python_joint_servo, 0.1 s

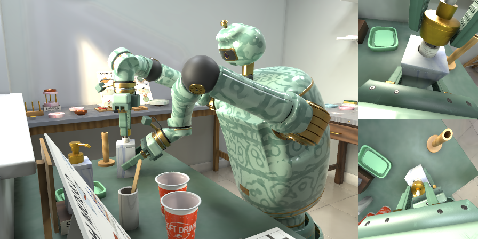R joints 135 17 -97 83 -105 115 -129, 571 -59 948, 1 -1 -100, -41 -91 0, 32. L joints 138 -4 -122 114 -161 86 -78, 574 -60 841, 83 -15 -54, -18 -98 0, 58. Torso joints 127. Base. Camera 712 852 1171, -32 -92 -20, -94 33 0
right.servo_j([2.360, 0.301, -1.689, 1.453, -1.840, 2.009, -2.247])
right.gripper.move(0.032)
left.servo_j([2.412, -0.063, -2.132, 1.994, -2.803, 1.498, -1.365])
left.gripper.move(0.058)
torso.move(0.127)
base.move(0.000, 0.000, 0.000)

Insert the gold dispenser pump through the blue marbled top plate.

right.servo_j([2.342, 0.308, -1.688, 1.473, -1.848, 1.990, -2.226])
right.gripper.move(0.022)
left.servo_j([2.410, -0.065, -2.134, 1.994, -2.807, 1.499, -1.362])
left.gripper.move(0.047)
